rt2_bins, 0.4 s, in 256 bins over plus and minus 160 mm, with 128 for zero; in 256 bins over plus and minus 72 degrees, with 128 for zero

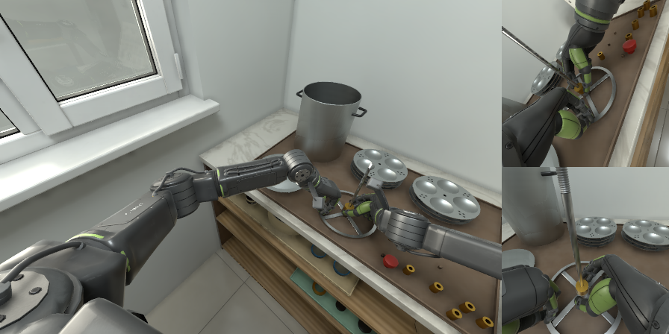R 579 -93 904, 24 56 -79, 89 -45 -5, 36, tips 15 21 124, 24 72 125, 7 73 125, -10 40 66, -21 39 59. L 548 -14 890, 1 0 -100, -57 82 -1, 0, tips 13 -45 122, 24 -46 122, 6 -53 125, -10 -43 56, -22 -42 51. Base. Camera 100 33 1438, 67 29 -68, 40 -92 0

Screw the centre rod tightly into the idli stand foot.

0 129 128 127 129 128 177 159 128 128 128 128 128 128 128 128 128 128 128 128 128 128 128 128 128 128 128 128 128 255 128 128 128 128 128 128 128 128 128 128 128 128 128 128 128 128 128 128
